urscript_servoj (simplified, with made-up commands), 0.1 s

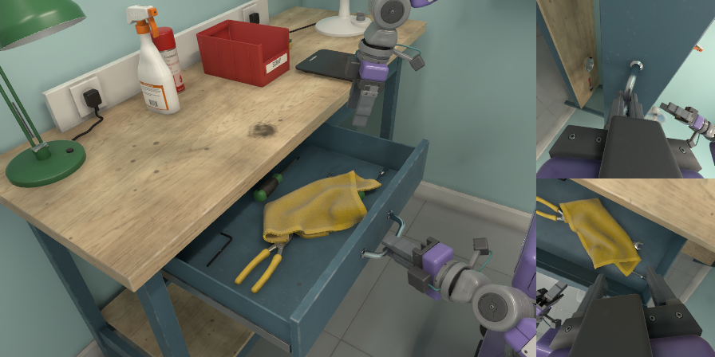R joints -23 41 0 85 -21 51 -1, 528 13 218, 17 12 -98, 57 -82 0, 70. L joints 124 103 53 144 -3 -15 -49, 358 192 51, 92 -34 -19, 20 -1 98, 11. Torso joints 131. Camera 183 774 672, 50 -62 -60, -81 -58 -8
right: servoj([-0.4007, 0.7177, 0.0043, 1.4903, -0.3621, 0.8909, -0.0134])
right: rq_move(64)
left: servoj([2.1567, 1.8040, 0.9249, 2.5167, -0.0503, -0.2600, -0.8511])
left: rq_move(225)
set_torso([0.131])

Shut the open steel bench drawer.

right: servoj([-0.3994, 0.7203, 0.0045, 1.4872, -0.3618, 0.8919, -0.0148])
left: servoj([2.1431, 1.8063, 0.9290, 2.5059, -0.0388, -0.2659, -0.8401])
left: rq_move(255)
